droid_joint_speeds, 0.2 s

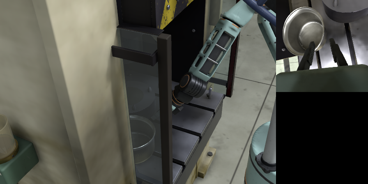R joints -11 34 61 132 63 -33 123, 299 461 135, 37 52 -77, 69 -71 -15, 39. Torso joints 14. Camera -683 743 1011, 79 -18 -59, -27 -96 -7

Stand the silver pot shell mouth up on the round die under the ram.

[-0.22, 0.13, -0.27, -0.41, 0.42, 0.19, -0.52, 0.51, 0.000]
